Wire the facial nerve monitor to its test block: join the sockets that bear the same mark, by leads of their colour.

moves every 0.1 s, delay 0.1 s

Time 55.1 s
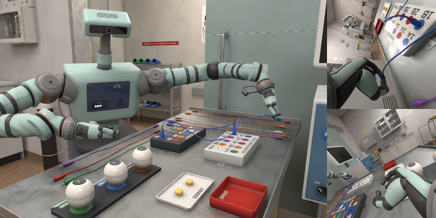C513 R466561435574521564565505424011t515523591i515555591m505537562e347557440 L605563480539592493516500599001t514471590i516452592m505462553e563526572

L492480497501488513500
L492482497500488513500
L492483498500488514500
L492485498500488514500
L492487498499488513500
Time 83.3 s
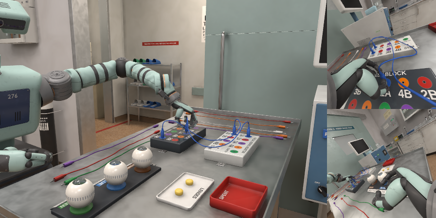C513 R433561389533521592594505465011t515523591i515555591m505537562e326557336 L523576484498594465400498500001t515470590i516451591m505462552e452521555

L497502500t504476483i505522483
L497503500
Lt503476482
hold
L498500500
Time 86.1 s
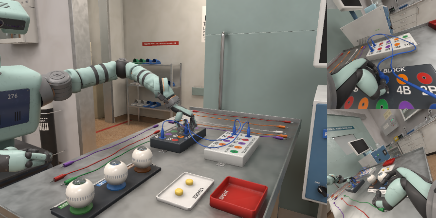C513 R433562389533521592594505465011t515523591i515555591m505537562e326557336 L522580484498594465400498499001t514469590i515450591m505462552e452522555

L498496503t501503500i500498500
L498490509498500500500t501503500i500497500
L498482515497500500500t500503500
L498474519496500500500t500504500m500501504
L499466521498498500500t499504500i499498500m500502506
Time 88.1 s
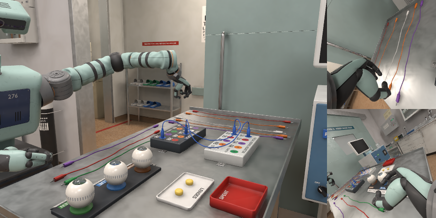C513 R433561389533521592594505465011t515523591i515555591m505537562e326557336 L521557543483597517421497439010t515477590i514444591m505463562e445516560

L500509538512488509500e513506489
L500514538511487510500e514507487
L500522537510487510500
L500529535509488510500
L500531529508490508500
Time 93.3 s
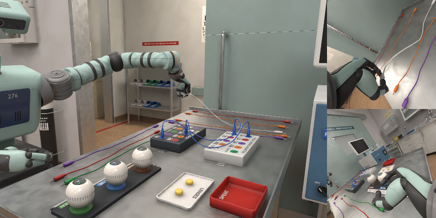C513 R433561390533521592594505465011t515523591i515555591m505537562e326557336 L524554544498600503427501432001t514470590i515450591m506462553e441514563

L503488468487507489500
L504490467486508489500
L504492466486508489500
L503495467486508490500
L504498466485508490500
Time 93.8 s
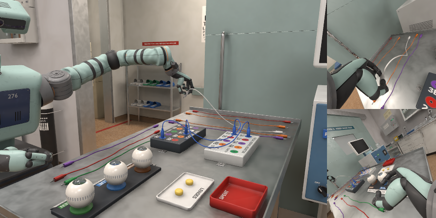C513 R433561389533521592594505465011t515523591i515555591m505537562e326557336 L527550527515597479418500442001t514469590i515450591m506462553e438512565

L504500465485508490500
L504503465485508491500
L504507467485508492500
L505514469484507492500
L505521471484507492500
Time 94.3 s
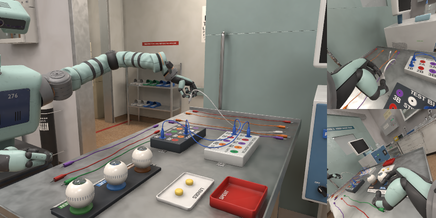C513 R433561389533521592594505465011t515523591i515555591m505537562e326557336 L530553505526581448410500456001t514470590i515450591m506462553e439513565

L503526478486507493500
L501530486489506495500
L500527492492504497500
L499520497495502498500t504486492i503514491
L498511499t504491495i502510494m500500499
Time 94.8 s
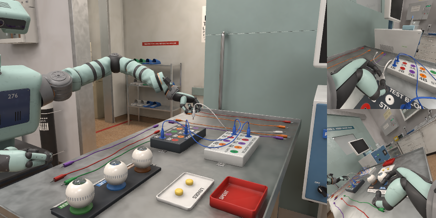C513 R433561389533521592594505465011t515523591i515555591m505537562e326557336 L531566497526568432407500464001t514470590i515450591m506462553e442517564

L498504500t503494497i501507496
L499500501500500500500
L499498501
Lt500492497i501508496
L499498500
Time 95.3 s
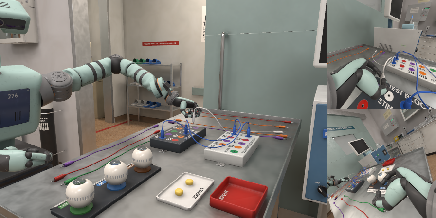C513 R433561389533521592594505465011t515523591i515555591m505537562e326557336 L531568497526567431406500465001t516470590i515451591m506462552e442518564

hold
hold
hold
hold
L497499497
L496501494500500499500
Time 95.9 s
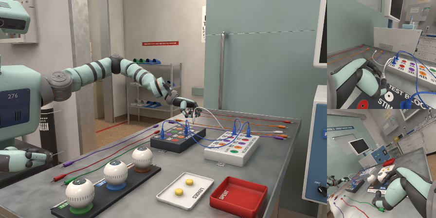C513 R433561390533521592594505465011t515523591i515555591m505537562e326557336 L531569496527567431406501465001t516470591i515450591m506462552e442518563

L494503492500500498500
L493504490500500497500
L494505491
L496506495
L497505498
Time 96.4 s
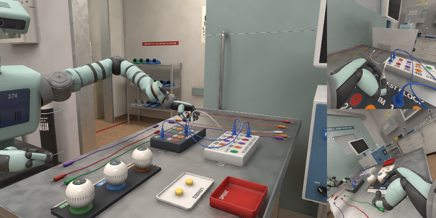C513 R433561389533521592594505465011t515523591i515555591m505537562e326557336 L529572492529567431407503465001t516470591i515450591m506462552e444519563

L498505499
L499504500
L499503500
L498502500
Lt500491495i502509495m500500501
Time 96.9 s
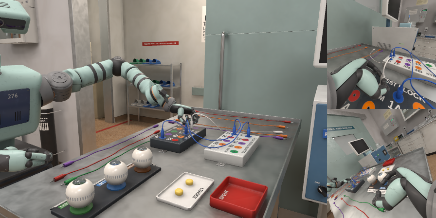C513 R433561389533521592594505465011t515523591i515555591m505537562e326557336 L528574492529566431407503465001t516470591i515450591m506462552e444520562

Lt499489494i502511494
Lt500487493i503512493
Lt501483490i504516490
L499501499t502478484i505521484
L499502499t502476483i505522483
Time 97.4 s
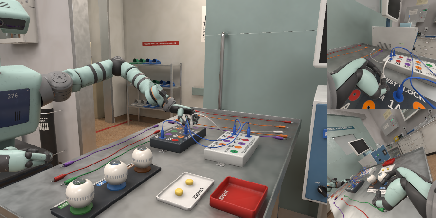C513 R433561389533521592594505465011t515523591i515555591m505537562e326557336 L528575492529566431407503464001t516470590i515450591m506462553e444520562

hold
Lt502476482i505522482
hold
hold
L499501499
L499502499
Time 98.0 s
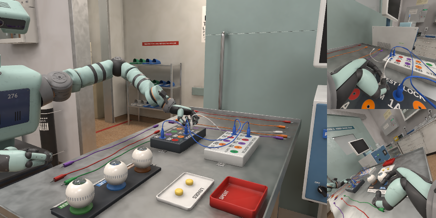C513 R433561389533521592594505465011t515523591i515555591m505537562e326557336 L528575492529567431407503465001t516469591i516450591m506462553e445521562

L499503499
L499505499
L499506500
L499507500
L499509499
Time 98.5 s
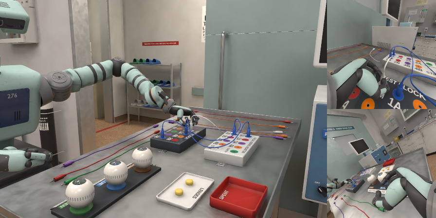C513 R432561389533521592594505465011t515523591i515555591m505537562e326557337 L528576492529566431407504465001t517469591i516450591m506462553e445521562

L500509499
L499506499
hold
hold
L500503499t501487492i502513493
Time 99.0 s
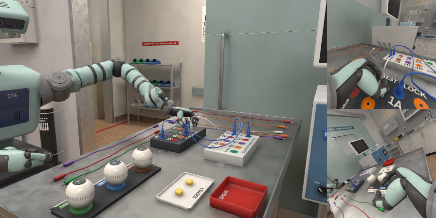C513 R432561389533521592594505465011t515523591i515555591m505537562e326557337 L528577492529566431407504465001t517469590i516450591m506462553e445522562

L499501499t500500501i500501500
L499500499t500501500i500499500
Lt500502500i500498500
L498495502t500503500i500498500
L496490505t500503500i500497500
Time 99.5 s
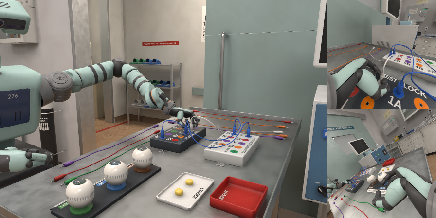C513 R433562389533521592594505465011t515523591i515555591m505537562e326557336 L528577492528567431407503465004t517471591i516448591m506462553e445521562

L495484509t500503500
L494479512t499503500m500501503
L493472513t498504500i499498500m500500505
L493468513m500500505
L494469511m500500505
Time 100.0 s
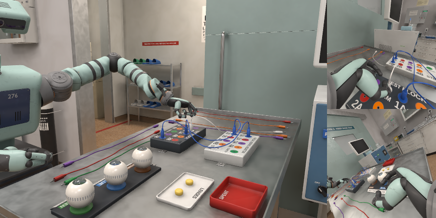C513 R433561389533521592594505465011t515523591i515555591m505537562e326557336 L526565498529566431407503464010t515476591i515445591m506462557e437514566

L495473509t499501500m500501504
L497479505m500501503
L498485503m500500502
L498491502
hold
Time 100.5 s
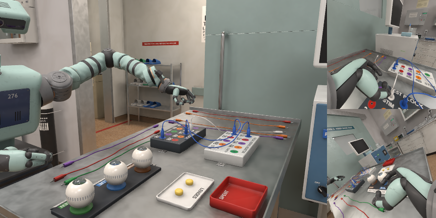C513 R433561389533521592594505465011t515523591i515555591m505537562e326557336 L524555501528567431407503465010t515477591i515444591m506463562e433510568

hold
hold
B501502499
L499499500 B502508497
B504518493
B506529489
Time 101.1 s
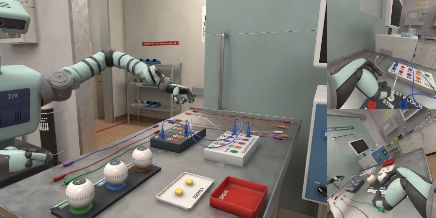C513 R433561390534520592593504464011t515523591i515555591m505537562e327557339 L526555501528567431406504465011t515477591i515444591m506463562e437510570

L503502504499500500500 B508539486
B510546483
L501500503 B512552481
B513558479
B514562477
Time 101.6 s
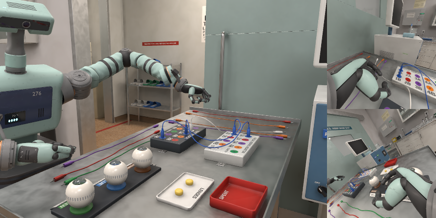C513 R448561404540521589591505458011t515523591i515555591m505537562e337557359 L548555508523566429404503472011t515477591i515444591m506463562e462510582

B515564476
B516565476
B515565476
B514562477
B513558478
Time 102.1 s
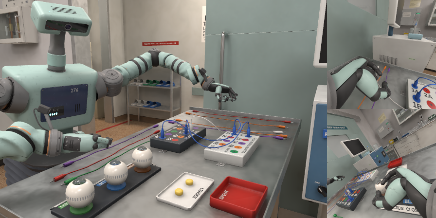C513 R468561419548521585586505450011t515523591i515555591m505537562e353557385 L578556514516566427402503481011t515477591i515444591m506463562e498510595

B512553480
B511546483
B509538486
B506529489
B504520493
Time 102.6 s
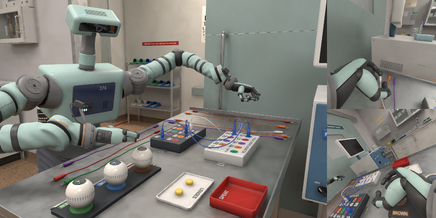C513 R483562428554521582583505444011t515523591i515555591m505537562e365557401 L598556516512566426401503487011t515477591i515444591m506463562e523510602

B502510496
hold
hold
hold
hold
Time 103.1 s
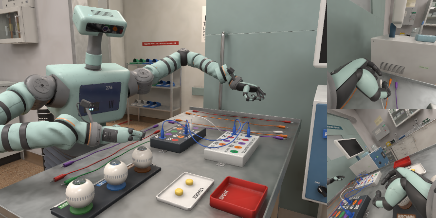C513 R483561429554521581583505444011t515523591i515555591m505537562e366557403 L598555516511566426401503488011t515477591i515444591m506463562e526510602

hold
hold
hold
hold
L500499500502503500500
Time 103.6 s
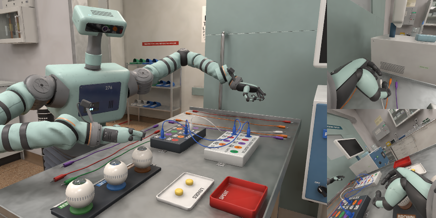C513 R483561429554521581583505444011t515523591i515555591m505537562e367557403 L599555516511566426401503488011t515477591i515444591m506463562e526510602

L502500500505506500500
L503501500507508500500
L504501499508510501500
L505501498510512500500
L505501498511514499500
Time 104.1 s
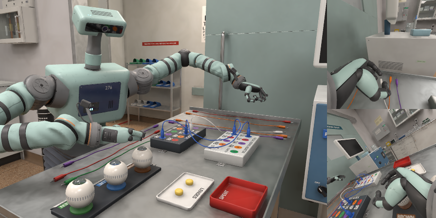C513 R483561429554521581583505444011t515523591i515555591m505537562e367557403 L601557516499576435400503505011t515477591i515444591m506463562e529512600

L505502498511514499500
L505502498511514498500
L504501498511514497500
L504501498510514497500
L504502498510514497500
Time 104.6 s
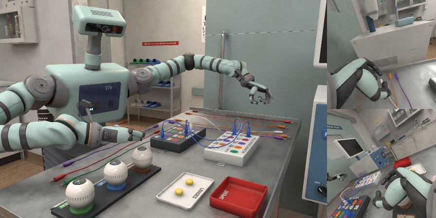C513 R483561429554521581583505444011t515523591i515555591m505537562e367557403 L603559515488587452404503530011t515477591i515444591m506463562e534517595

L504502498511514496500
L505501498510513495500
L505502498510513494500
L504502498510514494500
L504501497509514494500
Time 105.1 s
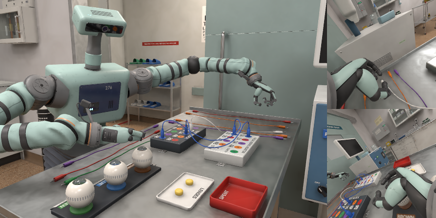C513 R483561429554521581583505444011t515523591i515555591m505537562e367557403 L606562514485595474416502554011t515477591i515444591m506463562e539521588

L504501498509513493500
L504502498509513493500
L504502498508514492500
L504502498507514492500
L504501498507513492500
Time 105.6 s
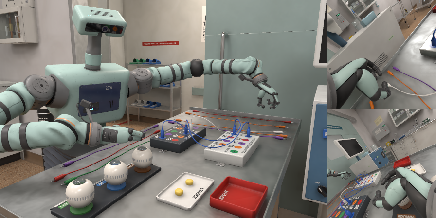C513 R483561429554521581583505444011t515523591i515555591m505537562e367557403 L610564513494600492434502575011t515477591i515444591m506463562e543524583

L503501498507513491500
L503502499507514490500
L503502499506514490500
L504502498505514490500
L504503499505513490500
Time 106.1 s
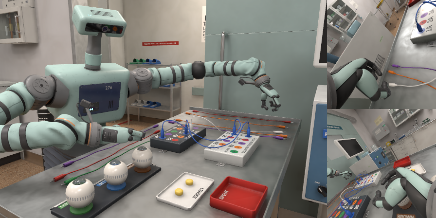C513 R483561429554521581583505444011t515523591i515555591m505537562e367557403 L613565513511599504456501590011t515477591i515444591m506463562e544527580

L503504499504513490500
L503504499503514490500
L503504499503514489500e501502498
L504505500503514489500
L503506500502514489500
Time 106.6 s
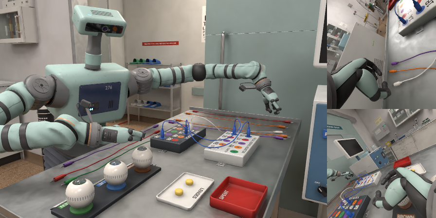C513 R483561429554521581583505444011t515523591i515555591m505537562e366557403 L616568512532594505482501598011t515477591i515444591m506463562e544528580

L503508500501513489500
L504508500501513489500
L504510500501514489500
L503510500500512490500
L501509500499509492500
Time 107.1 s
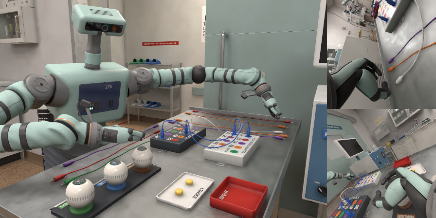C513 R483561429554521581583505444011t515523591i515555591m505537562e367557403 L620575511553585495510500600011t515477591i515444591m506463562e544533581

L501507501499507495500
L500505501500505496500
hold
L499499500
hold
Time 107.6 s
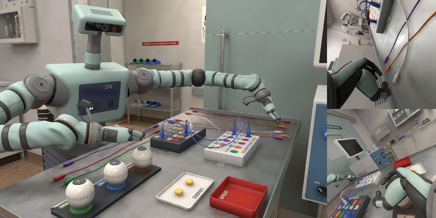C513 R483561429554521581583505444011t515523591i515555591m505537562e367557403 L621577511557581490517500599011t515477591i515444591m506463562e544536582

hold
L499501500499501497500
L499505500498502494500
L499510500498502491500
L500515500498502488500
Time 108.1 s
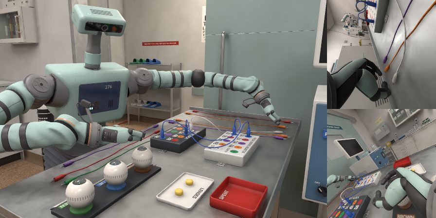C513 R483561429554521581583505444011t515523591i515555591m505537562e367557403 L621580511563576488519500598011t515477591i515444591m506463562e543538584

L500517499498501489500
L500516500498501492500
L500512500499501495500
L499508501e501505498
L498503500e501502498
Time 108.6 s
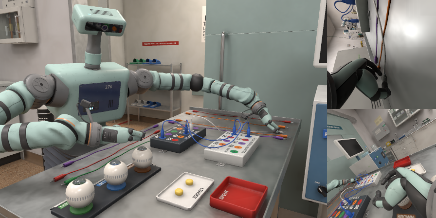C513 R483562429554521581583505444011t515523591i515555591m505537562e367557403 L622589511572567484521500598011t514477590i515444591m506463562e542543586

Le501502498
hold
Lt501499500
L499499501t501496499i500503499
Lt501492497i501507497m500500498
Lt502487495i502512495m500500497
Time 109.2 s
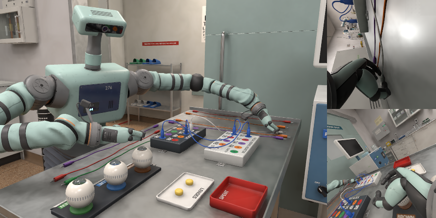C513 R483561429554521581583505444011t515523591i515555591m505537562e367557403 L622589511572567484521500598008t514475590i515446591m506463562e542543586

Lt502484492i503515492
L499498500t501488495i502511495m500500497
Lt501490496i501509497
Li502509495m500500497
Lt501490494i502511494
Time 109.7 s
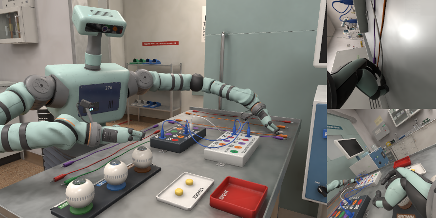C513 R483561429554521581583505444011t515523591i515555591m505537562e367557403 L622589510572567484521500598001t515470589i515450590m506463557e542543586

Lt502489493i503511493m500500498
Lt502488492i503512492m500500498
L499498500t502486491i501514491m500500498
L499493500500498502500t502486492i499513492m500500498
L498482498500496505500t503483491i503516491m500499498
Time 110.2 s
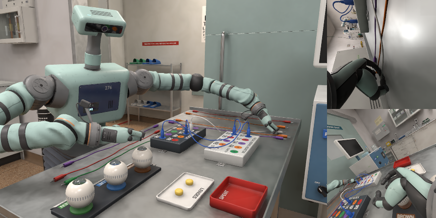C513 R483562429554521581583505444011t515523591i515555591m505537562e367557403 L622587510572568485520501598001t514470589i515450590m506463554e542542586

L493474494501494509500t503483490
L489469491502493512500
L487467487502491513500
L485468484501490514500
L482471483500490515500
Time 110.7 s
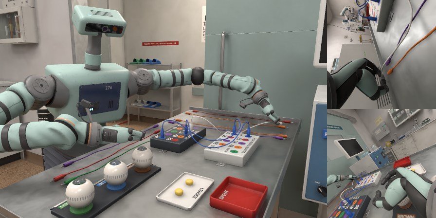C513 R483561429554521581583505444011t515523591i515555591m505537562e367557403 L616573505556583497505501600001t514470590i515450591m506462553e544531582

L480473481500490515500
L479474479499490515500
L478475479499490515500
L477477478498490515500e505490480
L477479477497490514500
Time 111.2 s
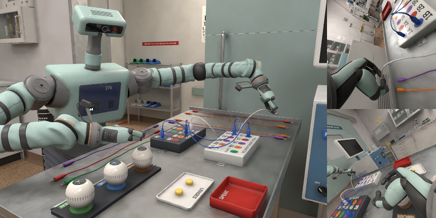C513 R483561429554521581583505444011t515523591i515555591m505537562e367557403 L606561495533594504487500599001t515470590i515450591m506462553e546526573

L476482477497490514500
L476484477496490514500
L475486477495490514500
L474487477495490514500
L474489476495491514500
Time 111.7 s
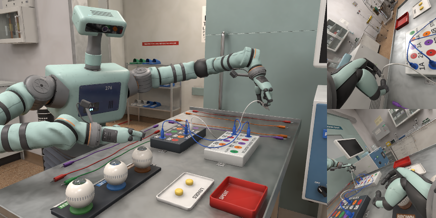C513 R483561429554521581583505444011t515523591i515555591m505537562e367557403 L592553482507600501468501595001t515470590i515450591m506462553e547522565

L474491476494490514500
L473493475493490514500
L472495475493490513500
L471497475493490512500
L471498475492490512500e501498490
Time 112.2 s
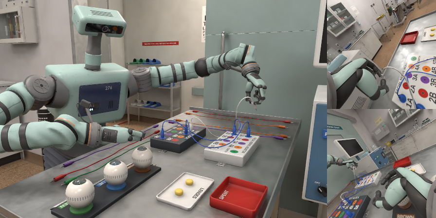C513 R483561429554521581583505444011t515523591i515555591m505537562e366557403 L576550467482598489450500587001t515470590i515450591m506462553e548522560

L471500475491491513500
L471502475491491512500
L473506476491490511500
L474510478490490511500
L475516480489490511500
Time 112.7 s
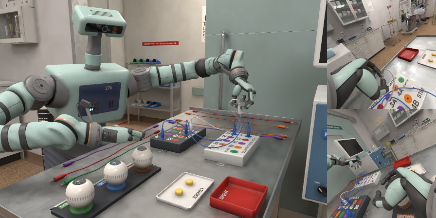C513 R483561429554521581583505444011t515523591i515555591m505537562e366557403 L560552452465588469435501576001t515470590i515450591m506462553e548523557

L478521482490490510500
L483525487491492509500t503481489i504517490
L488526492492494507500
L493522496495496504500
L497516499497497502500t503481488i504518488
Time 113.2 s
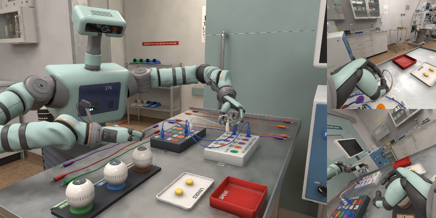C513 R483561429554521581583505444011t515523591i515555591m505537562e366557403 L551566444457574449424500565001t515470591i515451592m506462553e549531556

L499508501
hold
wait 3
L500499501
hold
hold
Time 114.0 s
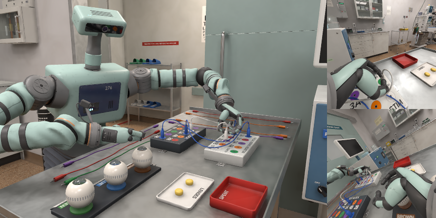C513 R483561429554521581583505444011t515523591i515555591m505537562e366557403 L551568444457574447423501563001t515470591i515451592m506462553e549533556

L500498501
hold
hold
L495499500
L491500499500500501500
L486501497
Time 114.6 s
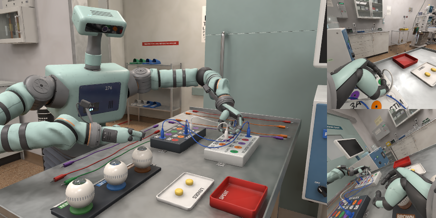C513 R483561429554521581583505444011t515523591i515555591m505537562e366557403 L550568444457573447423501563001t515470591i515451592m506462553e549533556

L484502496500500501500
L486504496
L491506498499500501500
L495506500
L497505501
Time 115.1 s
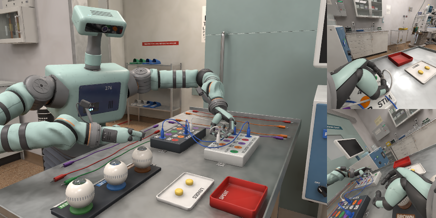C513 R483561429554521581583505444011t515523591i515555591m505537562e367557403 L544572442456572447423500563001t515470591i515451592m506462553e549535554

L499502506
L499499511
L499498513
L499498513
L500499513
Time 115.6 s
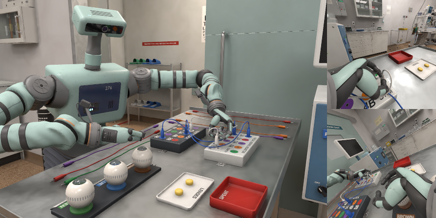C513 R483561429554521581583505444011t515523591i515555591m505537562e366557403 L544572446456572447423500563001t515470591i515451592m506462553e549535559

L500498512
L500494507
L501491501
L505489495
L509488492
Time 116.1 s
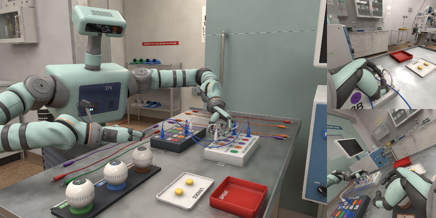C513 R483561429554521581583505444011t515523591i515555591m505537562e367557403 L545570448456572447423500563001t515470591i515451592m506462553e549533561

L510491492e501496489
L511495493e500497490
L509497495
L505498497
L502500499
